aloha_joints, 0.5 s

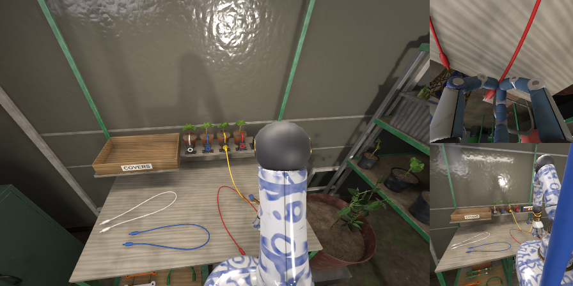R joints -5 27 -24 135 7 26 63, 335 -117 69, -13 -9 -99, 6 -99 9, 1, tips 0 -14 132, 6 1 133, -4 3 134. Torso joints 578. Base. Camera 25 142 795, 78 -8 -62, -10 -99 0
[-0.080, 0.470, -0.416, 2.350, 0.125, 0.458, 1.093, 0.01, 0.000, -0.014, 0.132, 0.006, 0.001, 0.133, -0.004, 0.003, 0.134, 0.578, 0.000, 0.000, 0.000]

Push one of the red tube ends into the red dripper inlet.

[-0.109, 0.425, -0.447, 2.343, 0.096, 0.513, 1.111, 0.02, 0.000, -0.003, 0.125, -0.011, -0.006, 0.120, 0.012, -0.006, 0.119, 0.578, 0.000, 0.000, 0.000]
